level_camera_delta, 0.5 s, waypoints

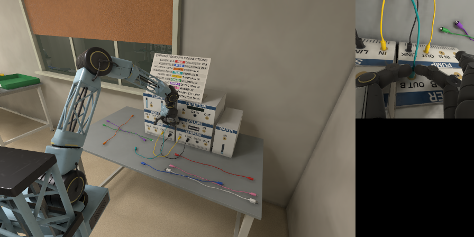R -41 613 1126, -4 94 34, -95 -15 28, 3, tips 0 -18 158, 30 94 176, 0 9 163, -30 95 176. Base. Camera 774, 2 45 89, 100 -4 0

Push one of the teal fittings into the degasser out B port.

R500500501500499500505t500498500i500500500m500502500r500500500 B500500500
